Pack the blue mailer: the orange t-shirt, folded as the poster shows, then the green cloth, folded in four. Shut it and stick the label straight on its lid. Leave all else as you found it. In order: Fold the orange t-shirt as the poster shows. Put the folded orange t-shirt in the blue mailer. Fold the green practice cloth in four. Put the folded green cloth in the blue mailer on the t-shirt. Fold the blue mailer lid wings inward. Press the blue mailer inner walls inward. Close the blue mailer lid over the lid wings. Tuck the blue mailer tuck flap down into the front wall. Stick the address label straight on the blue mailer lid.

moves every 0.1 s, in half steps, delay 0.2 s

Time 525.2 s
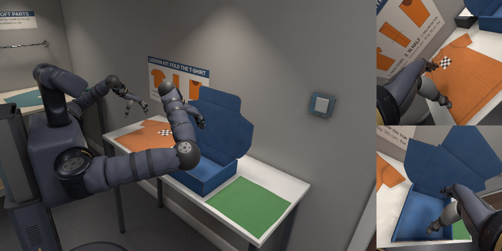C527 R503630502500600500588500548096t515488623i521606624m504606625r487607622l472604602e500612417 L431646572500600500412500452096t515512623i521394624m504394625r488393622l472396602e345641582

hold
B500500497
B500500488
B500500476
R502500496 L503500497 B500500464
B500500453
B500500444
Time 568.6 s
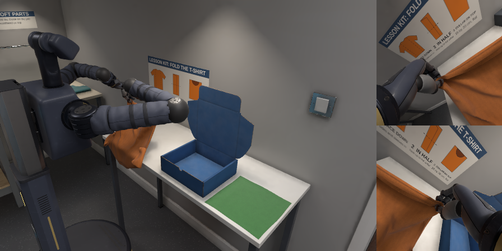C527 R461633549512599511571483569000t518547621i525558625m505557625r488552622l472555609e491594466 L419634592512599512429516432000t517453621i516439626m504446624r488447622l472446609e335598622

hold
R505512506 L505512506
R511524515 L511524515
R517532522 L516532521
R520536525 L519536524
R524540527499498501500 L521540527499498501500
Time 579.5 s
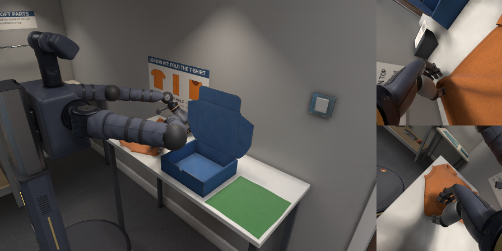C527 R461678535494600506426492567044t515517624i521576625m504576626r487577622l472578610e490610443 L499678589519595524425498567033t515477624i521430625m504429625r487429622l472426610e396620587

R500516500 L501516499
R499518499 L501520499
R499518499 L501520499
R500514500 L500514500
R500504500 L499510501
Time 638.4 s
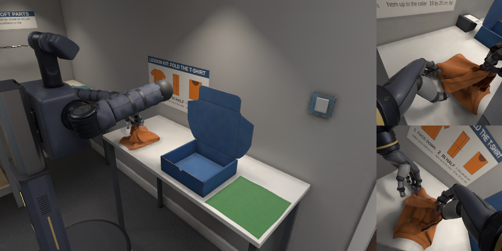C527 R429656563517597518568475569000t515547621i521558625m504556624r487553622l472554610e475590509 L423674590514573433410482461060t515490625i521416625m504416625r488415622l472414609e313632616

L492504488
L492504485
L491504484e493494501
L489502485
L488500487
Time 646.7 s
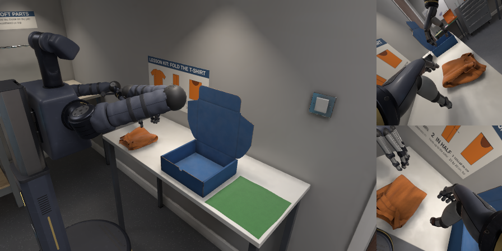C527 R450646547500600500565500576059t514510625i521584625m504584625r487584622l472587609e489583470 L419659595528593476430537561096t515512623i521396625m504393625r487393622l472396602e313630617

hold
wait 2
Lt503498501i500497499
Lt528481502i501488495m500493499r500498499
Lt554450492i503474485m500481495r499488496l498496498
Lt556423472i505468478m501469490r497474487l494491493
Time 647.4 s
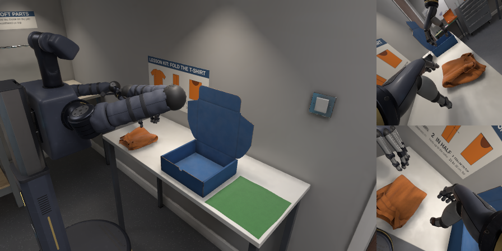C527 R450646547500600500565500576059t514510625i521584625m504584625r487584622l472587609e489583470 L419659595528593476429537560096t517511623i521394624m504393625r487393622l472396602e313630617

Lt524411455m501463480r496473484l490485487
Lt490429459i503485487m501473482r496475481l490484485
Li501495495r498487488l493489488
Lt487485490i500500499m500495495r499492492
Lt491494498i500500499l499498497
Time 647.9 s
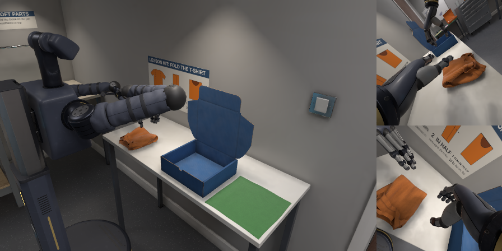C527 R450646547500600500565500576059t514510625i521584625m504584625r487584622l472587609e489583470 L419659595528593476429537560037t569407580i526360602m504349605r483359602l462381590e313630617

L504502496499502499500i500498497
L510508491i500496495m500500499
L516516485499502499500t498499499m500499499
L519520480497502497500m500500499
L521522478497502497500e518510499
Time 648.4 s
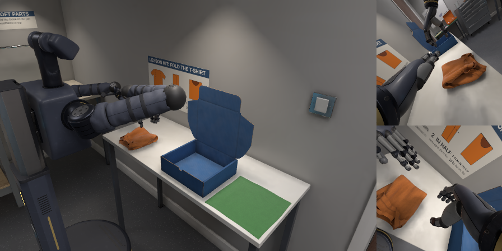C527 R450646547500600500565500576059t514510625i521584625m504584625r487584622l472587609e489583470 L421660593528593475430538561030t556397576i527358598m505347602r482355597l460377585e315632617

L522524477497502497500
L524526476497502497500
L525530474497502497500
L525530474499504496500
L524530476497504494500
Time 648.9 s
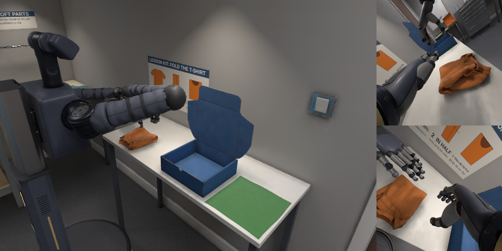C527 R450646547500600500565500576059t514510625i521584625m504584625r487584622l472587609e489583470 L427667587530591472433541561030t555396574i527357597m505347602r482355597l460377585e321637616

L522532477496502496500
L521532478496502496500
L521534478496504496500
L521534481
L519532483
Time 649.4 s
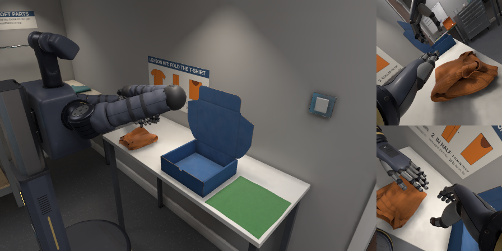C527 R450646547500600500565500576059t514510625i521584625m504584625r487584622l472587609e489583470 L434676580533589468437546562030t555396574i527357597m505347601r482355597l460377585e327644613

L518532484
L513532485
L512530489e513510494
L510528493e510510493
L507526499e509512492
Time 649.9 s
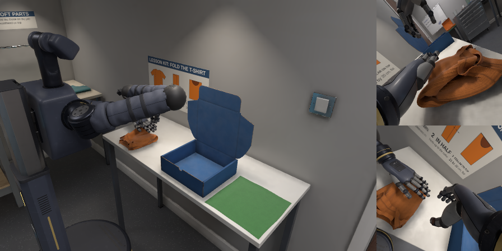C527 R450646547500600500565500576059t514510625i521584625m504584625r487584622l472587609e489583470 L439685575533588467437547562030t555396574i527357597m505347601r482355597l460377585e332649610

L504524499e506512492
L503522500e505510493
L501520501e505508493
L503520503e505508493
L504516502e506508495
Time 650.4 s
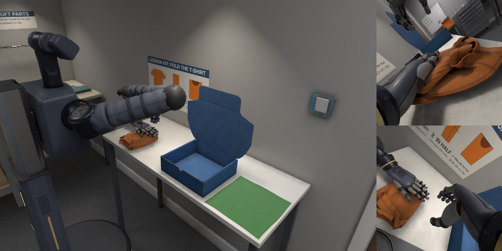C527 R450646547500600500565500576059t514510625i521584625m504584625r487584622l472587609e489583470 L440692575533588467437547562030t555396574i527357597m505347601r482355597l460377585e334652608

L504514502e504506496
L501510501e503504497
Le501502499
hold
Lt501500500
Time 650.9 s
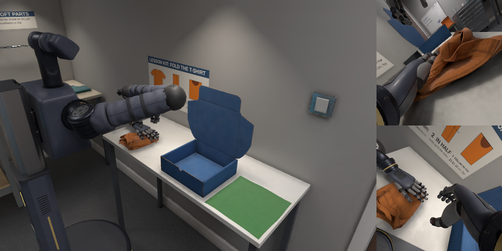C527 R450646547500600500565500576059t514510625i521584625m504584625r487584622l472587609e489583470 L441696576533588467437547562030t555396574i527357597m505347601r482355597l460377585e335653607

hold
hold
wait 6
L500504500t499500500
L500510500
L500512500
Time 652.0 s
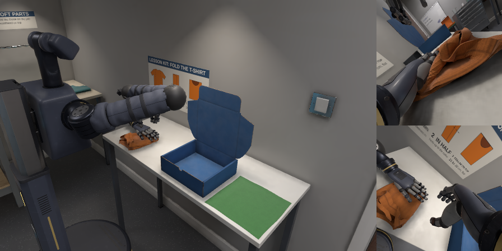C527 R450646547500600500565500576059t514510625i521584625m504584625r487584622l472587609e489583470 L441696576533588467437547562029t556396574i527357597m505347601r482355597l460377585e335653607

L500512500t501500501
L500512500
L500514500r500501501
L500514500t501501501
L500516500
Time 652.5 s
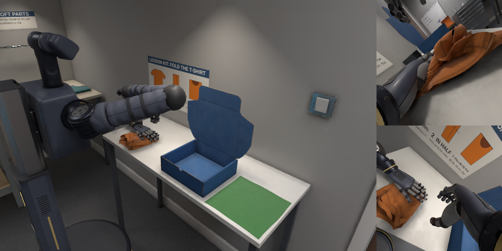C527 R449646547500600500565500576059t514510625i521584625m504584625r487584622l472587609e489583470 L441698576533588467437547562029t555395574i527357596m505347601r482354597l460377585e335654606

L500518500i500500501
L500518500
Lt501502502r500501501
L500520500
Lt502502502
hold
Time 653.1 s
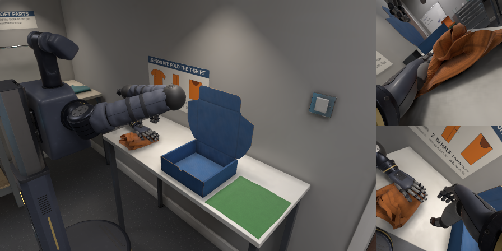C527 R449646547500600500565500576059t514510625i521584625m504584625r487584622l472587609e489583470 L441698576533588467437547562030t555395574i527356596m505347601r482355597l460377585e335655606

Lr500501501
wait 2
L497522500
Lt501502502i501501500
hold
L499522499500502497500i500502500
Lt502502502r500501502
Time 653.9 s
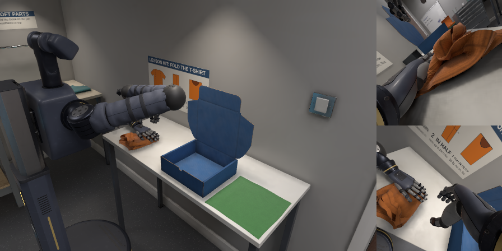C527 R449646547500600500565500576059t514510625i521584625m504584625r487584622l472587609e489583470 L441698576533588467437547562030t555396574i527357596m505347601r482355597l460377585e335655606

L497522500i500501501
Lt503502502i500502503r500502502
L497522500501500499500r500501501
Li500501502r499501501
Li500499500
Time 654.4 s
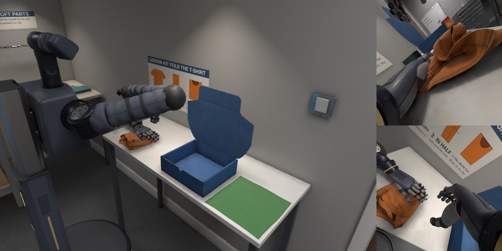C527 R449646547500600500565500576059t514510625i521584625m504584625r487584622l472587609e489583470 L441698576533588466437547562029t556396574i527359598m505347601r483356598l460377585e335655606

Li500499499
Li500499499
Lr500501500
hold
Lr500501500
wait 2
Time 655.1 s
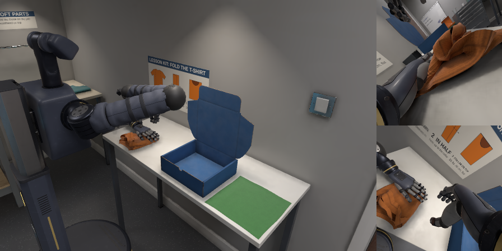C527 R449646547500600500565500576059t514510625i521584625m504584625r487584622l472587609e489583470 L441698576533588466437547562030t556396574i527356596m505347601r482356597l460377585e335655606

L497514500
L497504500t502502502
L497494500
L497484500r500500501
L496476498t501501501
L494472500501500499500r500499500
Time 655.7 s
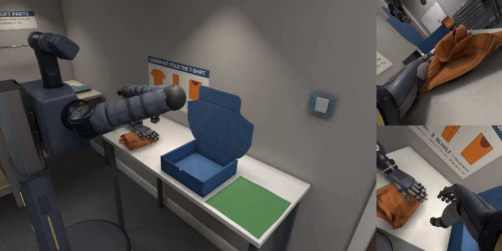C527 R450646547500600500565500576059t514510625i521584625m504584625r487584622l472587609e489583470 L441696576533588467437547562031t556397576i527356597m505347601r482356598l460377585e334654606

L493472501t500500499
L492474500t499499498
L486476499
L480480499
L470482497t500499500
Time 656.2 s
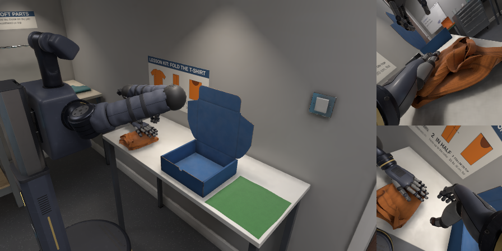C527 R450646547500600500565500576059t514510625i521584625m504584625r487584622l472587609e489583470 L439689576534588467438547563031t556397575i527357597m505347601r482355598l460377585e331651609

L459484497
L451486493e451480509
L447488492
L451492488
L458496484
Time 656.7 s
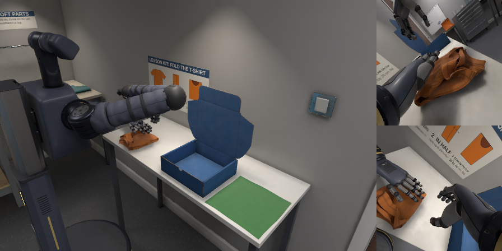C527 R450646547500600500565500576059t514510625i521584625m504584625r487584622l472587609e489583470 L428685575534588468438547563030t556396575i527357597m505347601r482355598l460377585e319646611

L468502480
L477510478
L483518478
L488526478
L494524481
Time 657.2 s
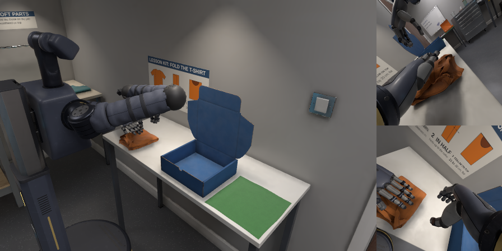C527 R450646547500600500565500576059t514510625i521584625m504584625r487584622l472587609e489583470 L419685570534588467438547563030t556396575i527357597m505347601r482355598l460377585e312646609

L498522486
L505518487
L509516489
L511516488
L512516486
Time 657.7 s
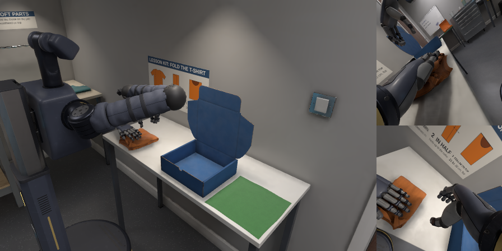C527 R450646547500600500565500576059t514510625i521584625m504584625r487584622l472587609e489583470 L418691565534588467438547563030t556396575i527357597m505347601r482355598l460377585e312649608

L513512485
L513510485
L512510486
L512510486e515502502
L512508486e515502502
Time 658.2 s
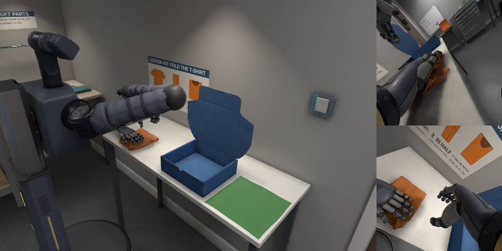C527 R450646547500600500565500576059t514510625i521584625m504584625r487584622l472587609e489583470 L422695561534588467438547563030t556396575i527357597m505347601r482355598l460377585e316652606

L512506489
L507504493
hold
hold
hold
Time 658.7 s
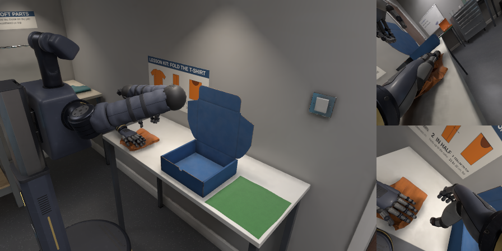C527 R450646547500600500565500576059t514510625i521584625m504584625r487584622l472587609e489583470 L424696559534588467438547563030t556396575i527357597m505347601r482355598l460377585e319653606

hold
L500506500
L500512500
L500512500
L500510500
L500512500
L500514500
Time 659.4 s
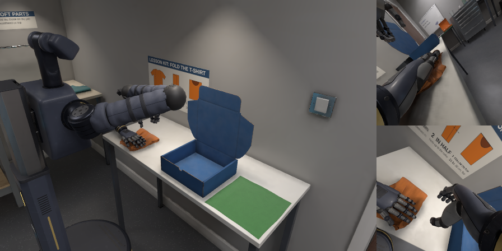C527 R450646547500600500565500576059t514510625i521584625m504584625r487584622l472587609e489583470 L424698559534588467438547563030t556396574i527356597m505347601r482355597l460377585e319654606

L499514499m500500501r500501500
L499514499
L500516500
L500518500l500502502
L499518499i500501502m500501501r501501501
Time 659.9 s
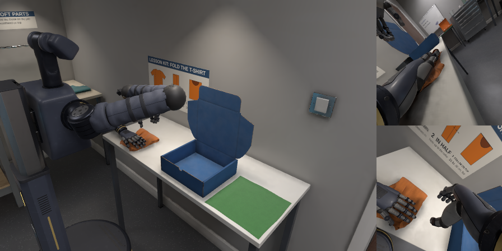C527 R449646547500600500565500576059t514510625i521584625m504584625r487584622l472587609e489583470 L425699559534588467438547563030t556396574i527356596m505346601r482355597l460376584e319654605

Lt499500500
L499520499
Li500501501m499501501r500501502l500502503
hold
Lt501500500l499503503
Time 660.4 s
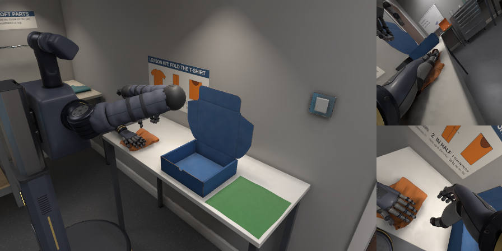C527 R449646547500600500565500576059t514510625i521584625m504584625r487584622l472587609e489583470 L425699559534588468438547563030t554396574i527355595m505346602r483355596l460376584e319654605

L499520499t502500500
Li500501500
Li500501500r500502502l500503503
Lt501501500i500501500
Lt501501500i500501499m500501500
Lt500501500i500500498
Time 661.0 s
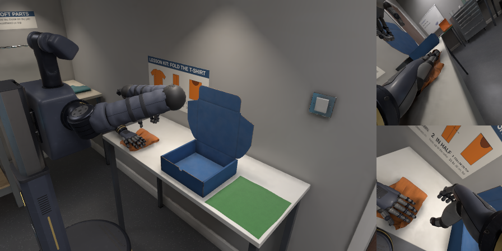C527 R449646547500600500565500576059t514510625i521584625m504584625r487584622l472587609e489583470 L425699559535588467438548563030t556396574i527355596m504347602r482355598l460377585e319654605

Li501499497
Lt500500501i501499496
Lt500499501i501498495
R503500503 L497514500t500500501i500498495
R505500506499502501500 L499506499t499500500i500500498r501501501l501502503
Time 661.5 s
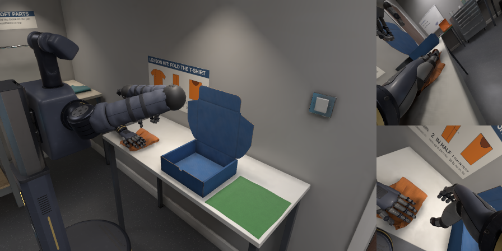C527 R449646547500600500565500576059t514510625i521584625m504584625r487584622l472587609e489583470 L425699559534588467438547563031t556396574i527354594m504347602r482355598l460377585e319654605

R505502509 L500496500498500504500t501500500i499502504
R502502509i500499500m500499500r500499500l500499500 L499488501t500500499i499503506
R502502509499500501500 L497482503500500503500m500500501
R502502511t501501500 L497476503t499500500i500502503r500499500
R501504513 L497474503500498503500m500499500
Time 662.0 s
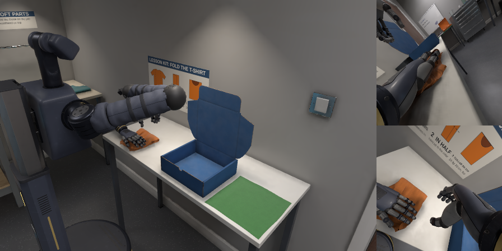C527 R450647549499600499566501575059t514510625i521584625m504584625r487584622l472586609e489584471 L424697559533589467437546563030t556396574i527355595m504348602r483356598l461378587e319653607

R502504514499502501500i500499500m500499500r500499500l500499500 L496474504l500499498
R502506517t500503500i500498500 L493472507501498504500r499499499l499498498
R501506518t500501500i500499500r500499500 L490472509501496504500r499498498
R499506520497500500500t500503500i500498500m500499500 L482474516503492503500
R500508521t500501500i500499500m500498500r500499500l500499500 L476474524504490504500l500500499
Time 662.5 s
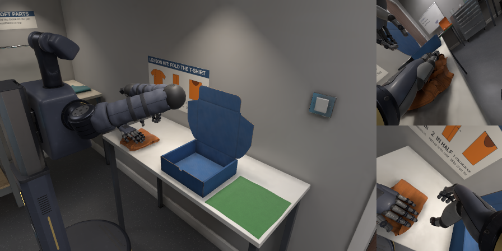C527 R451648553498600498566503575056t515512625i521582625m504583625r487583622l472585609e488584475 L423689561531590469435544562030t555396574i527356597m504346602r482355597l460377585e317648610

R499510525499502501500t500504500i500498500m500499500 L469476531504490504500l500499498
R499512528498504504500t500501500m500498500r500498500l500498500 L463476536504490504500l500499499e457458509
R497516535496504504500t500503500i500498500m500499500 L458476540504490504500l500500501
R494520541496502504500t499500500m500498500r500498500l500498500 L457476542504488507500l500501501
R491524543496502504500l500499500 L457478542504488507500
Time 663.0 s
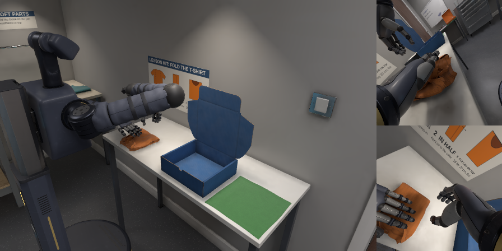C527 R451650560496600496568506573051t515514625i521580625m504581625r487582622l472583609e487586484 L414682569530592475428539557030t555396574i527356597m504346602r482354597l460376584e306637612

R492526545497504503500t500501500i500499500m500498500r500498500l500499500 L461474541504490504500
R492528542497504503500t500504500i500498500m500499500l500499500e484510545 L464474535503488506500
R491528538497502503500t500501500m500498500l500498500 L469472531504486507500
R491526529498502504500t500503500i500498500r500499500 L470470527504484507500
R493526522498502504500t500499500i500499500r500499500 L473470524504484507500
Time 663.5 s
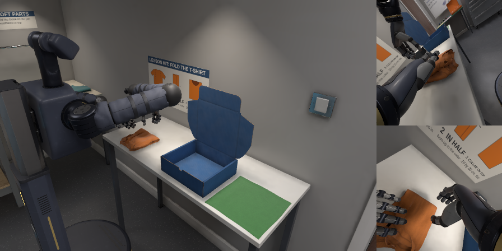C527 R448657572492599491569512571046t515517625i521578625m504579625r487579622l472581609e483589496 L403675580527595482419533549030t555396574i527356597m504346602r482354597l460377585e293626611

R494524517497502503500 L475472523502484509500
R495524513t500499500r500499500 L475472523502484509500
R495522510499500501500 L476470521504484507500
R497520508 L478472517504486507500
R498518507 L481474515503488506500
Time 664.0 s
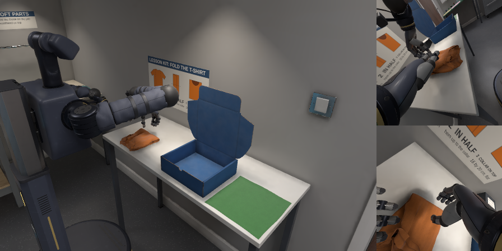C527 R446665577490599489570515570045t515517625i521577625m504577625r487578622l472580609e481594502 L396667587522597489410525537030t555396574i527356597m504346602r482354597l460377585e285617609

R497518506499500501500m500499500r500499500l500499500 L482476516503488506500
R497518506 L484478515503488506500
R498516504 L484478512503490506500
R500514500499500501500 L487480509501492504500
R500512500 L491482508501492504500
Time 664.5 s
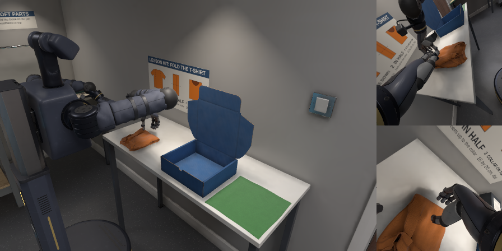C527 R445670579489599487570517570045t515517625i521577625m504576625r488577622l472579609e480597504 L390660592518598494405519526030t555396574i527356597m504346602r482354597l460377585e280611606

R500508500 L494490505500494503500
hold
hold
hold
R500506500
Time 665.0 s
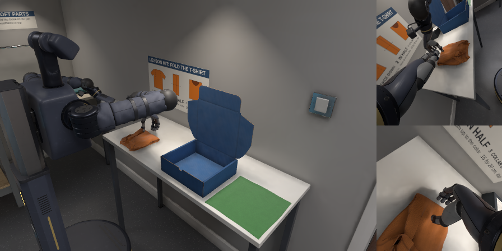C527 R445672579488598487570518569045t515517625i521577625m504576625r488577622l472579609e480599504 L388657594516599495404516521030t555396574i527356597m504346602r482354597l460377585e279609605

R500512500503500500500
R499516499
R500516497
R499520499501500499500
R499522499
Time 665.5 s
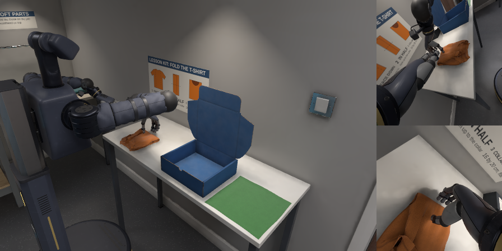C527 R445675579488599488570517570045t515517625i521577625m504576625r488577622l472579609e480601504 L388657594516599495404516521030t555396574i527356597m504346602r482354597l460377585e279609605

R499518499
R500516500501500499500
hold
R500500500
R500498500
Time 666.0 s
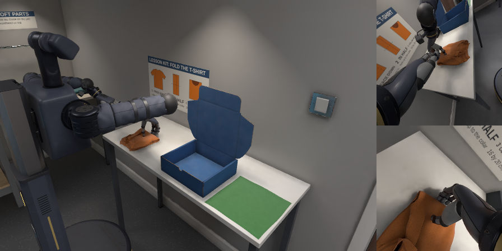C527 R445680579489599489570516570045t515517625i521577625m504576625r488577622l472579609e480604504 L388657594516599495404516521030t555396574i527356597m504346602r482354597l460377585e279609605

R500502500
R500506500
Rt500503500i500497500m500498500r500497500l500498500
R500502500t501507499i500496500r500494500l500494500
R500504500t501517497i500492499m500496499
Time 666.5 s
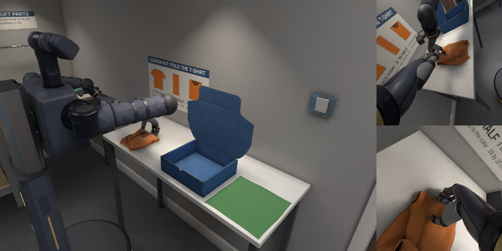C527 R445680579489599489570516570044t515517625i521576625m504576625r488576622l472578609e479604504 L388657594516599495404516521030t555396574i527356597m504346602r482354597l460377585e279609605

Rt502521495i500489498m500494499r500495500l500495500
R500504500t501514497i500492498r500496500l500496500
R500504500t500503500i500497500m500496500r500495500l500495500
R500504497t499496502r500495500l500495500
Rt499495502i500501501r500496500l500496500
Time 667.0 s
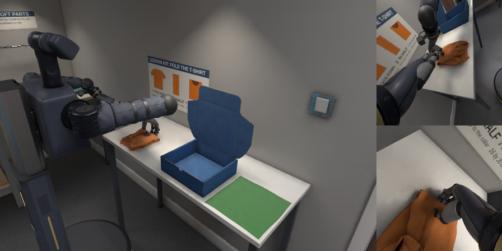C527 R445681579489599489570516570016t516536621i521565624m504569624r488568622l472570609e479605505 L388657593516599495404516521030t555396574i527356597m504346602r482354597l460377585e279609605

R500504500t499495501m500499500r500497500l500497500
Rr500497500l500497500
R500504500t500497501m500499501
Rt500497501i500501501
R499504499
R499506499
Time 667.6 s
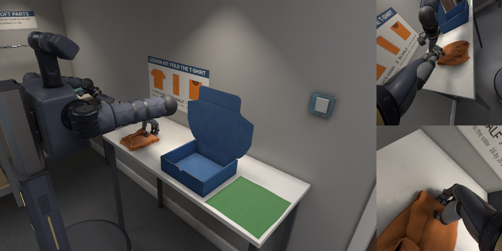C527 R445681579489599489570515570022t515529624i521565625m504567625r488563622l472564609e479605505 L388657593516599495404516521030t555396574i527356597m504346602r482354597l460377585e279609605

Rr500499500
Rt500498500i500502500r500501500l500501500
R499508499t500496500i500504500m500503500r500505500l500505500 L500500500
Rt500494500i500506500m500504500r500509500l500509500
Rt500494501m500505501r500508500
Rt500495501i500507501m500505501
Rt500499501i500504502m500502501r500499500l501500500
Rt500505500i500502501m500501501r500493500l501494500
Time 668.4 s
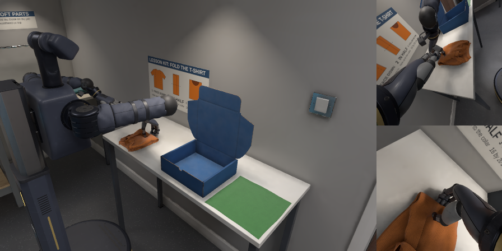C527 R445682579489599490570515570030t515523624i521567624m504568624r488571622l472573609e479605505 L388657593516599495404517521030t555396574i527356597m504346602r482354597l460377585e279609605

Rt501510498i500499500m500499500
Rt501518495i500494499m500495499r500495500l500494500
Rt502521494i500491498m500494499
Rt501515496i500493499r500499500
Rt501510497i500494499m500496499r500497500l500498500
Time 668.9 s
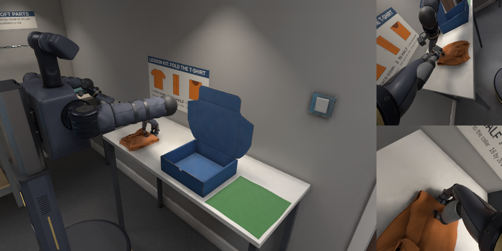C527 R445682579489599489570515570011t516537621i520562624m504565624r488564622l473566609e479605505 L388657593516599495404516521030t555396574i527356597m504346602r482354597l460377585e279609605

Rt501508498i500495499m500496500r500496500l500497500
R500506500t500505499r500496500l500496500
R500508500t500502500i500497500m500498500r500497500
Rt500500501i500499500m500499500r500497500l500497500
Rt500497501
